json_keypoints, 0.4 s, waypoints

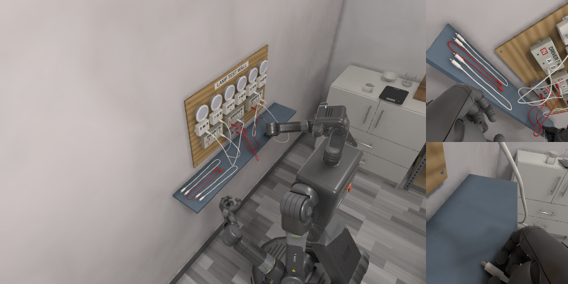R 507 -420 882, 47 -7 -88, -16 -99 0, 9, tips 18 30 106, 18 64 108, 6 44 74, -10 41 66, -21 40 59. L 314 203 1009, 7 -100 -6, -94 -9 32, 9, tips 18 -30 106, 17 -65 108, 6 -43 74, -10 -40 66, -21 -39 60. Base. Camera -183 877 2149, 50 -54 -68, -77 -64 -5
{"right": {"points": [450.8, -411.1, 988.2, 509.0, -405.8, 882.4, 504.3, -434.2, 882.3], "thumb": [17.5, 30.1, 106.2], "index": [17.8, 64.1, 107.7], "middle": [6.5, 43.6, 74.4], "ring": [-9.9, 40.7, 65.7], "little": [-20.9, 39.5, 59.2]}, "left": {"points": [305.3, 322.6, 1016.6, 300.2, 201.8, 1014.1, 327.8, 204.4, 1004.6], "thumb": [18.0, -29.6, 106.1], "index": [17.5, -64.7, 108.1], "middle": [6.0, -43.2, 73.6], "ring": [-10.0, -40.2, 66.0], "little": [-21.4, -39.3, 59.7]}, "base": [0.0, 0.0, 0.000]}

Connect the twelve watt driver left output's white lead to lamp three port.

{"right": {"points": [449.8, -410.7, 979.0, 507.8, -405.8, 873.2, 503.4, -432.9, 873.1], "thumb": [17.3, 32.1, 106.6], "index": [17.8, 61.9, 107.9], "middle": [6.5, 43.6, 74.3], "ring": [-9.9, 40.7, 65.8], "little": [-20.7, 39.5, 59.2]}, "left": {"points": [304.7, 322.9, 1016.7, 299.4, 202.1, 1014.2, 327.3, 204.7, 1004.7], "thumb": [18.1, -28.9, 106.2], "index": [17.5, -64.9, 107.3], "middle": [5.8, -43.4, 73.9], "ring": [-10.1, -40.4, 66.0], "little": [-21.1, -39.3, 59.7]}, "base": [0.1, 0.0, 0.000]}
